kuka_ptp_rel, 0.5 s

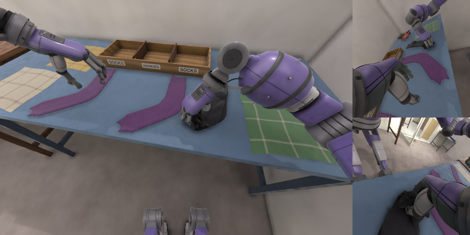R joints 96 38 -60 107 93 -88 -50, 445 -74 17, 6 -13 -99, -38 91 -14, 19, tips 15 32 123, 21 65 125, 4 66 125, -13 64 122. L joints 90 61 -29 100 100 -91 -33, 502 270 143, 0 0 -100, -40 92 0, 50, tips 15 -14 124, 21 -79 125, 4 -79 125, -12 -79 122. Torso joints 282. Base. Head 0 54. Camera 196 0 374, 59 0 -81, 0 -100 0

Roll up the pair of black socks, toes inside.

R: GRIP(12.8)
R: SET_thumb({thumb_x 0.0, thumb_y 4.6, thumb_z 0.9})
R: SET_index({index_x 0.0, index_y -5.0, index_z 0.0})
R: SET_middle({middle_x 0.0, middle_y -4.8, middle_z 0.0})
R: SET_ring({ring_x 0.0, ring_y -6.1, ring_z 0.0})
L: GRIP(49.7)
